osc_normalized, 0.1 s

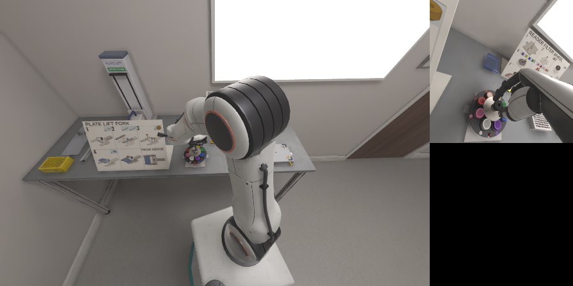R 568 81 94, 0 -1 -100, 80 -60 1, 0, tips 5 52 177, 39 80 179, 10 63 99, -14 59 88, -30 57 79. Base. Camera 15 133 767, 62 -20 -76, -31 -95 0

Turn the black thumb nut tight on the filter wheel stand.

[0.000, 0.000, 0.000, 0.000, 0.000, 0.000, 1.00, 0.011, -0.006, 0.001, -0.004, 0.006, 0.003, 0.000, 0.000, 0.000, 0.000, 0.000, 0.000, 0.000, 0.000, 0.000, 0.000, 0.000, 0.000]
